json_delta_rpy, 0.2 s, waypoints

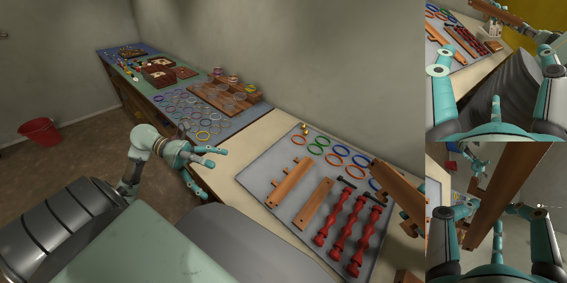R 418 -231 264, -21 96 17, 36 -8 93, 44, tips 0 -40 146, 21 14 144, -19 15 144. L 287 177 197, 15 -98 -10, -38 -15 91, 142, tips 0 82 147, 71 -41 147, -71 -41 147. Base. Head 34 46. Camera 91 44 556, 58 39 -72, 56 -83 0

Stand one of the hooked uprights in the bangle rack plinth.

{"right": {"position": {"x": -32.3, "y": -110.1, "z": -16.9}, "rotation": {"roll": -12.4, "pitch": 44.8, "yaw": -17.1}, "grip": 0.21, "thumb": {"thumb_x": 0.0, "thumb_y": 13.3, "thumb_z": -2.9}, "index": {"index_x": -0.1, "index_y": -5.0, "index_z": 0.0}, "middle": {"middle_x": 2.4, "middle_y": -10.4, "middle_z": -3.0}}, "left": {"position": {"x": 0.0, "y": 0.5, "z": -0.1}, "rotation": {"roll": 0.1, "pitch": 0.0, "yaw": 0.0}}, "base": {"forward": 0.2, "left": 0.4, "turn_left": 0.0}}
